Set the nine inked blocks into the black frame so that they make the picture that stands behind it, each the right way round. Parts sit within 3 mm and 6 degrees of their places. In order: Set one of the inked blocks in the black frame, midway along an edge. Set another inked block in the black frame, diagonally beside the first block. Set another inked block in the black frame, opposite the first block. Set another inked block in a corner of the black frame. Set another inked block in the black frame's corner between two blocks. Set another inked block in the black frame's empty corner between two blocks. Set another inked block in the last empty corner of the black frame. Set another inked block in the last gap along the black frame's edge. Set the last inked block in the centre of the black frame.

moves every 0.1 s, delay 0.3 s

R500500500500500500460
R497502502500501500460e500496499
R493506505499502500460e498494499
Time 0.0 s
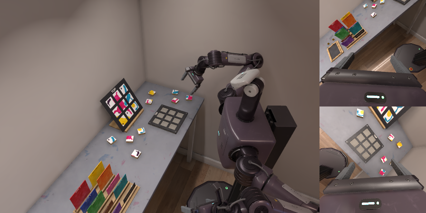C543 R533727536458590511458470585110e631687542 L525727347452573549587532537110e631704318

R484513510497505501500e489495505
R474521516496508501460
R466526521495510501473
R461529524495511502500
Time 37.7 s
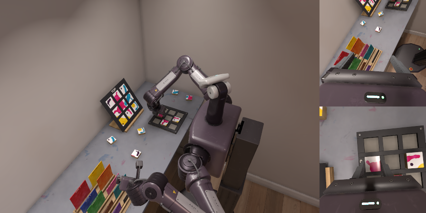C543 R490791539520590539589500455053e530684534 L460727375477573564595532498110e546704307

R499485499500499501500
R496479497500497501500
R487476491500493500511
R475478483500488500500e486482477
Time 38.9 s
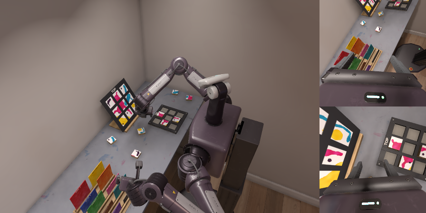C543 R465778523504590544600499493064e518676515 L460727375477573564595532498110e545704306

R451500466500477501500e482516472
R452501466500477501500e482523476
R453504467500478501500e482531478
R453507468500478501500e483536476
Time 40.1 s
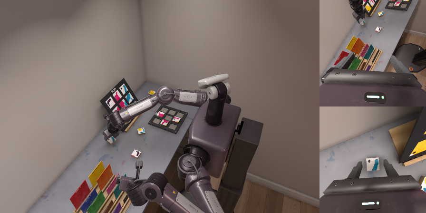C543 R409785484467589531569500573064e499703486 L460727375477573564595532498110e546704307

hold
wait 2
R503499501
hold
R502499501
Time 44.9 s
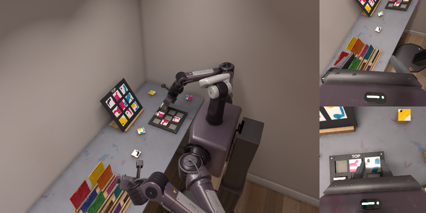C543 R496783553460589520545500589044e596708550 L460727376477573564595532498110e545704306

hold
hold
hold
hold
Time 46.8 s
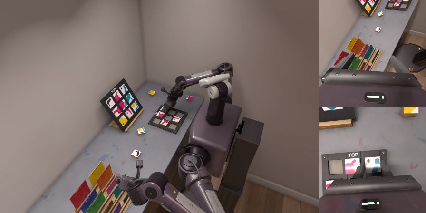C543 R496791553459589520544500590045e595709550 L460727375477573564595532498110e545704306

hold
hold
R500498500
R500494499
R500489500
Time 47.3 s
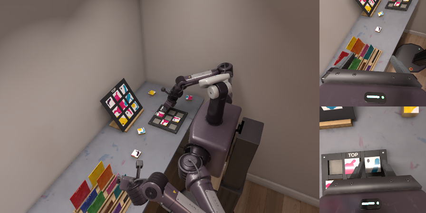C543 R496791553459589520544500590055e595709550 L460727375477573564595532498110e545704306

R500484503
R497480508500501500511
R490481521
R484485534499502499500
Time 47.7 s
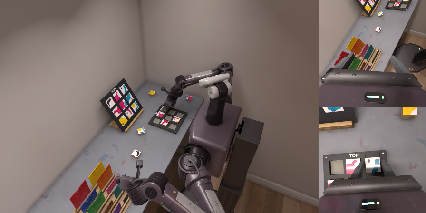C543 R496789553459589520544500590053e595709550 L460727376477573564595532498110e545704306

R479492544499503499500
R476497549500503499500
R475499551500503499500
R475500551500503500500
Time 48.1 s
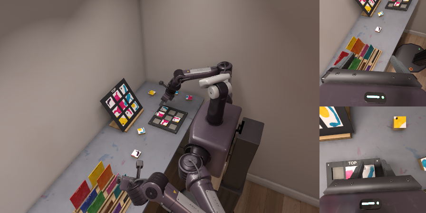C543 R492782562460590520546500589053e592706551 L460727375477573564595532498110e545704306

R477503550500503500500
R478505548500503500500
R482506538500503500500e461498497
R487507526
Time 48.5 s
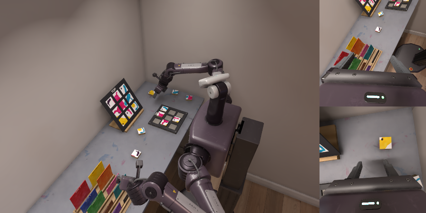C543 R480781585463590521550500587064e577703553 L460727376477573564595532498110e545704306

R494506514501501500500
R499505504
hold
hold
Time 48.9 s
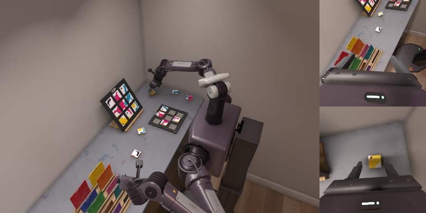C543 R472784602464591522553501585064e561703552 L460727376477573564595532498110e546704307

hold
hold
R501508500
R502516499
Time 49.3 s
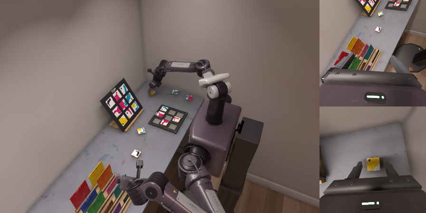C543 R472786603464591522554500584064e560703552 L460727376477573564595532498110e546704307

R502517499
R501513500500500500460
R501506499500500500460
R501501499500500500460
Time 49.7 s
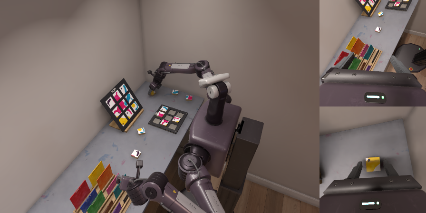C543 R472791603464591522554500584064e559705552 L460727376477573564595532498110e546704306

hold
R501499499500500500460
R501499499500500500460
R501498499500500500490
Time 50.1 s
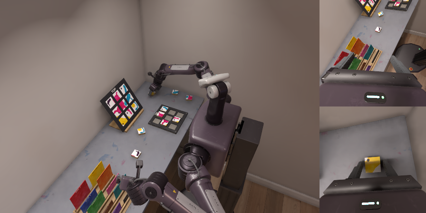C543 R472793603464591522554500584053e559706552 L460727376477573564595532498110e546704307

R501493498501500500490
R503486494501498500490
R507477482500491500500
R513471468499483500500
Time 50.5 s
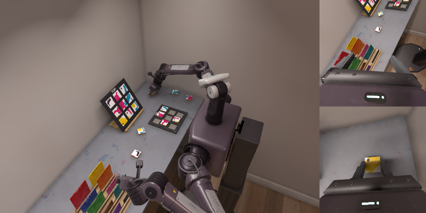C543 R472793603464591522554500584045e559706552 L460727376477573564595532498110e546704307

R518472456499477500500
R521476447500473500500
R522483443500471500500
R523490441499470500500
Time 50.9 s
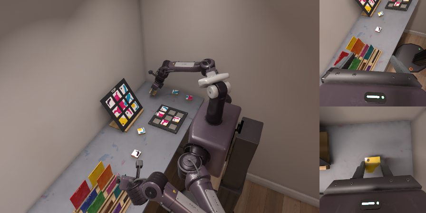C543 R476783593461591516538500593045e568703553 L460727376477573564595532498110e546704307

R524496441499470500500
R525499441499470499500
R525500440499470499500
R525500440500469500500
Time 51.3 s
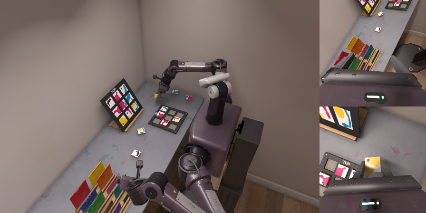C543 R485777568457590498495499600045e585703552 L460727375477573564595532498110e545703306

R525499440499469500500
R526500440499470500500
R527502441499470500500
R526504443499470499500
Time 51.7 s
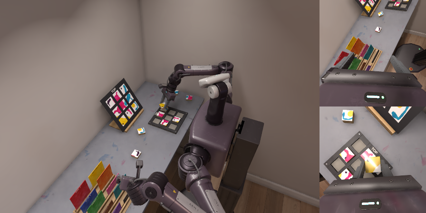C543 R494777546462591482456499590045e594707551 L460727376477573564595532498110e545703306

R523508452500475499500
R517513463500480500500
R510516479499488500500e494497501
R505516491e495496500
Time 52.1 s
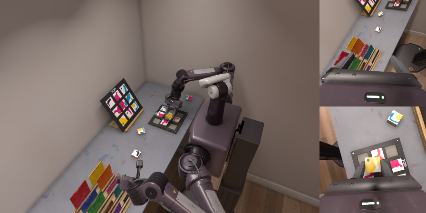C543 R505777520474591467421500562045e597708550 L460727375477573564595532498110e545703306

R502512498500499500500e497498501
R502508500e498501501
R501504500
hold
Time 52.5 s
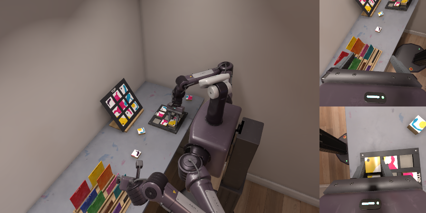C543 R510785510481591462411500545045e595707550 L460727375477573564595532498110e545704306

hold
hold
R501503500
R501507499
R501509499
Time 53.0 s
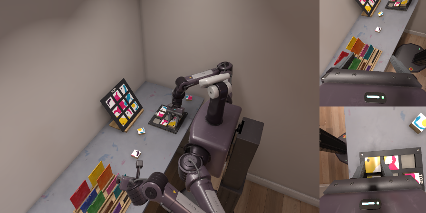C543 R510786510481591462411500545045e594707551 L460727375477573564595532498110e545703306

R501508500
R501506500
R501504500
R501502500
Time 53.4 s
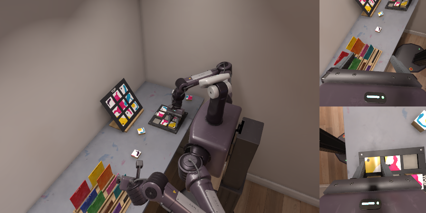C543 R510789509482591462411500545045e593707551 L460727375477573564595532498110e545703306

hold
hold
R501500500500500500510
R501500500500500500508
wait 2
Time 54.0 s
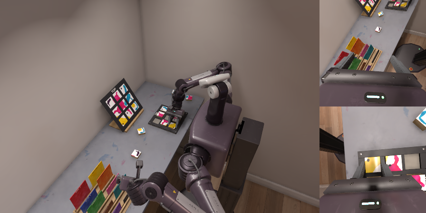C543 R510791510481591462411500545045e593708551 L460727375477573564595532498110e545703306

R501496499
R501492499
R499486498
R496480496
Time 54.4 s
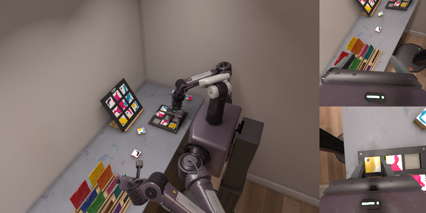C543 R510791510482591462411500545053e593708551 L460727375477573564595532498110e545703306

R490478489500500500511
R479479479
R469485470
R462493463
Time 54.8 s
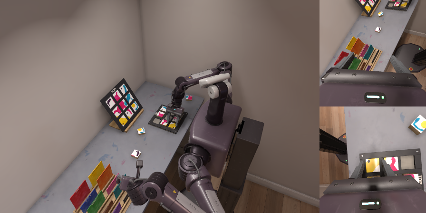C543 R509784508481591462411500545053e593707551 L460727375477573564595532498110e545703306

R459498460
R459499460
R459499460
R459499460
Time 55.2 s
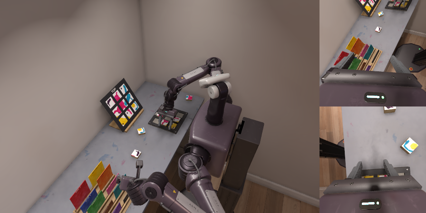C543 R494779495482591462410501545064e576700553 L460727375477573564595532498110e545703306

R459499461
R459500461e448498475
R460503461e451498471
R461507462500501501500
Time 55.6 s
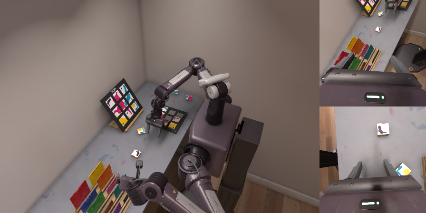C543 R475779477482591462410501545064e549697548 L460727375477573564595532498110e545703306

R467509468
R476510477
R485509487
R494507496
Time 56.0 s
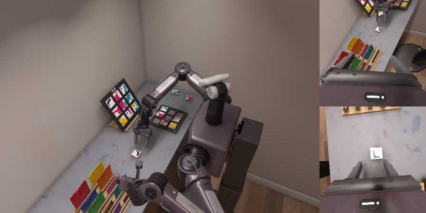C543 R457782459482591462411501545064e526697535 L460727375477573564595532498110e545704306

R500504500
hold
hold
hold
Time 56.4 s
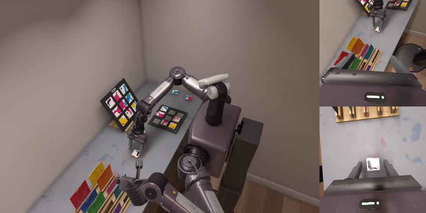C543 R451785454481591462411500545064e518700528 L460727375477573564595532498110e546704306

hold
hold
R502500502
hold
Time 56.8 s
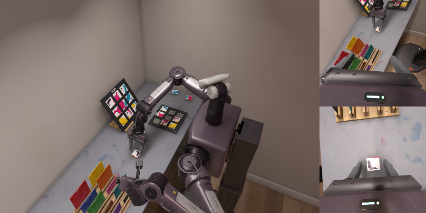C543 R451786454481591462411500545064e518700528 L460727375477573564595532498110e546704306

hold
hold
R501508500
R501516500
R501517500
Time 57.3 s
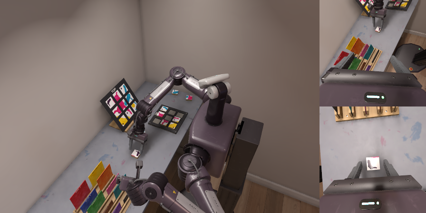C543 R452786455481591462411500545064e519700529 L460727375477573564595532498110e546704306

R501512501500499501460
R502507501500499500460
R501501500500500500460
R501499500
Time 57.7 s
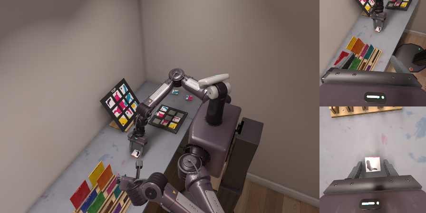C543 R451791455481591462411500545064e518703528 L460727375477573564595532498110e545704306

R501499500500500500460
R501499501500500500460
R501498501500500501490
R501493501500501501490
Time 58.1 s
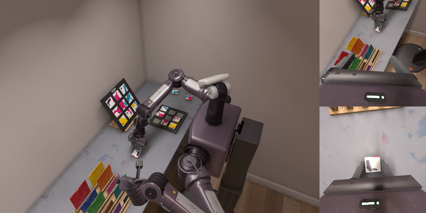C543 R452793455481591462411500545045e517704528 L460727375477573564595532498110e546704306

R502487502500502500490
R503480506500508500500
R505475511500515500500
R507474517500521500500
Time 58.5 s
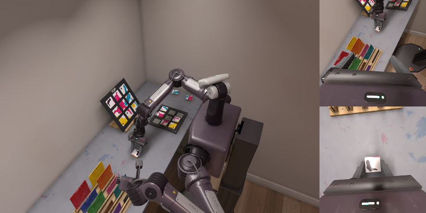C543 R451791455480591463411499546045e518704528 L460727375477573564595532498110e545704306

R508477522500526500500
R508485523500528500500
R508493523500529500500e512495509
R508497523500529500500
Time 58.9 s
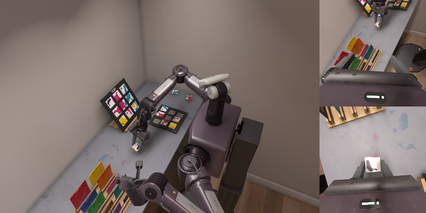C543 R453781461471591469426500567045e523700533 L460727375477573564595532498110e546704306

R509499524500528500500
R509499525500528500500
R510500525500529500500
R510500524500529500500
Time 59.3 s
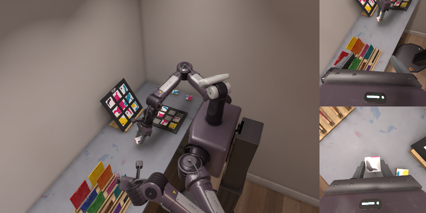C543 R456778470462591482457500590045e529698538 L460727375477573564595532498110e545704306

R511500524500529500500
R511499524500529500500e496492495
R511499524500529500500e494480490
R511500524500529500500e494472487
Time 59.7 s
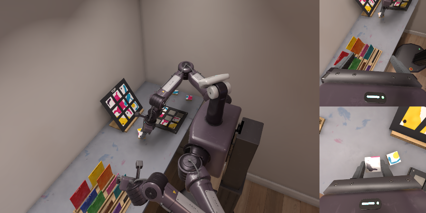C543 R461778482458591502504500600045e531698539 L460727375477573564595532498110e545704306

R512500524500529499500e494469484
R513499524500529499500e494471482
R513499524500529500500e495480486
R513499524500529500500e495485487
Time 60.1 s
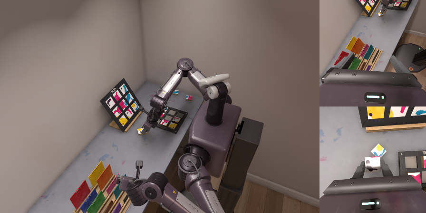C543 R465779492462591520547500588045e529690536 L460727375477573564595532498110e545704306

R513500523500529500500e495484486
R513499523500529500500e495487487
R513499522500529500500e496489489
R513499522500529500500e497490489
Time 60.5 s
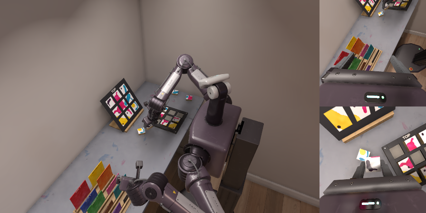C543 R470778503475591534580500559045e528680530 L460727375477573564595532498110e545704306

R514500522500528500500e497490488
R514499522500528500500e498495494
R514499521500529500500e498501499
R514501520500529500500e497500497
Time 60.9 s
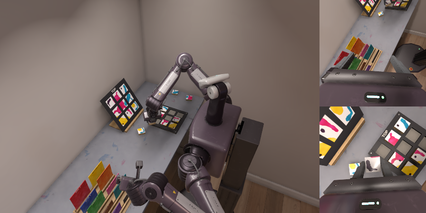C543 R475778512492591541598500519045e526675525 L460727375477573564595532498110e545704306

R513503519501527500500e497501498
R510506516501522500500e497507502
R508511511500516500500e496511504
R505513506500509500500
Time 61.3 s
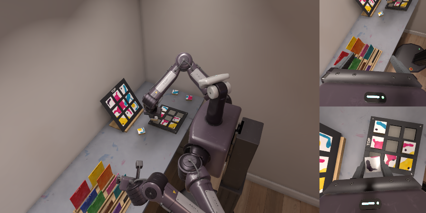C543 R481779521511591541597500475045e526673523 L460727375477573564595532498110e545704306

R503513503
R502511501
R501507500500500501500
R501503500
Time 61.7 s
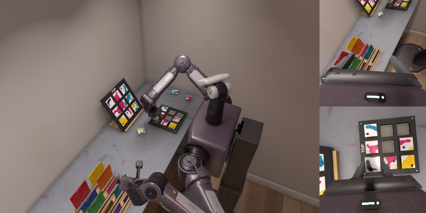C543 R484784526519590538590500455045e524677524 L460727375477573564595532498110e546704306

hold
hold
R501504499
R500507499
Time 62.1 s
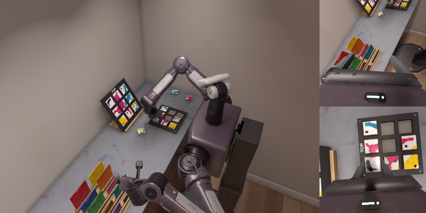C543 R484786526519590538589500455045e523679525 L460727375477573564595532498110e546704306

R500508499
R501508500
R502507500
R501504500
R501502500
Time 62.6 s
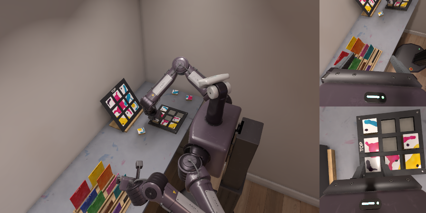C543 R483789525519590538589500455045e522681524 L460727375477573564595532498110e546704306

hold
hold
R502500501499501500510
R502500501499501500508
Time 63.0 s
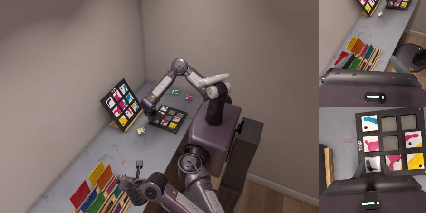C543 R483791525519590538589500455045e521682525 L460727375477573564595532498110e546704306

R501500501500500500500
hold
hold
hold
R502497500
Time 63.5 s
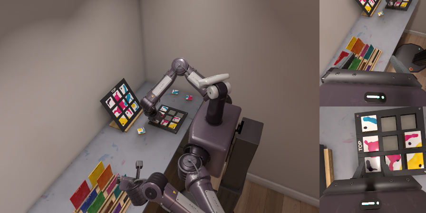C543 R483791525519591538589500455045e522682525 L460727375477573564595532498110e546704306

R502493500
R500488499500499500500
R497484497500497500500
R491483492500492500511
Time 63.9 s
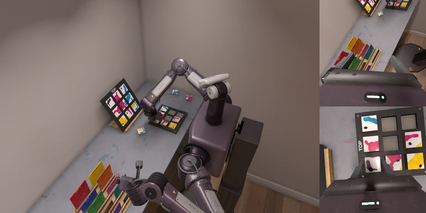C543 R483791525519591538589500455053e522682525 L460727375477573564595532498110e545704306

R483485484500484500500e495488485
R474490477499478500500e490490480
R469496473499474500500e487495478
R467501471499473500500
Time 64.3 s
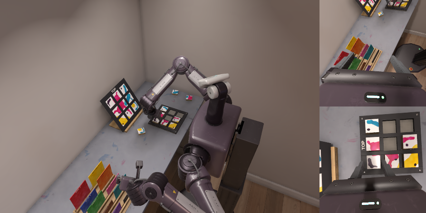C543 R482786524518591538591500458053e522678523 L460727375477573564595532498110e546704306

R467503470499472500500
R471505474499475501500
R479506480499482501500
R487505488500489501500
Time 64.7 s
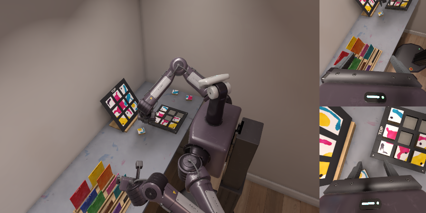C543 R468783512502591541600499497064e517676514 L460727375477573564595532498110e545704306

R495503495500495501500
R500502499
hold
R501500501500500500500
